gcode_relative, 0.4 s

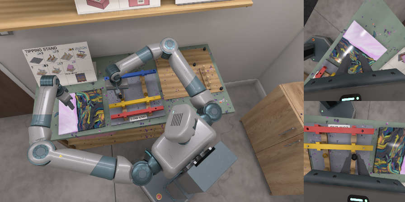R 543 48 141, -1 0 -100, 56 83 -1, 21. L 659 337 183, 0 0 -100, 94 34 0, 36. Base. Camera -43 283 1228, 35 -30 -89, -63 -77 1

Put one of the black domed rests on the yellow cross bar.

T1 G91 G1 X5.1 Y29.7 Z-14.4 A0.0 B-0.1 C3.6 S0.2
